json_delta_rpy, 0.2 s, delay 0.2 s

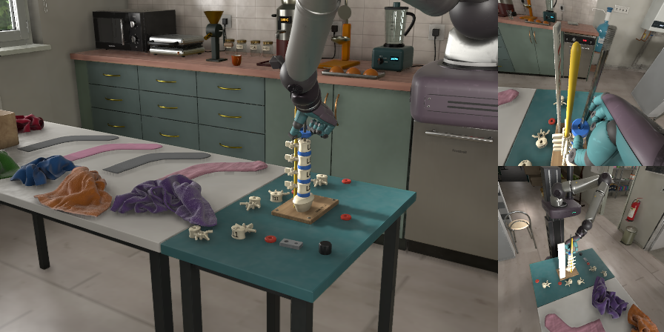R 439 -84 197, 41 -20 -89, -44 -90 0, 16, tips 17 25 107, 17 67 108, 7 45 63, -10 43 57, -22 41 51. Base. Camera -64 1127 561, 45 -83 -32, -88 -47 -1

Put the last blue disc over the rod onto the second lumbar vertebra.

{"arm": {"position": {"x": -0.5, "y": 0.1, "z": -1.2}, "grip": 0.15, "middle": {"middle_x": 0.0, "middle_y": -1.0, "middle_z": 1.3}}}
